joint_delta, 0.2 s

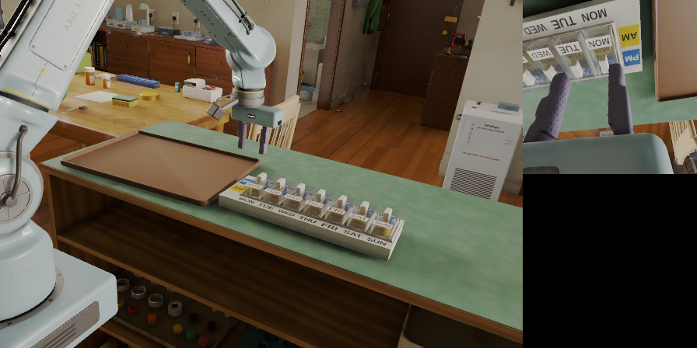R joints 6 29 -13 103 -7 57 -38, 539 -134 159, 1 0 -100, 0 100 0, 40. Torso joints 486. Base. Camera -247 -546 469, 83 39 -39, 45 -89 8

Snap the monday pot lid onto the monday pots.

done
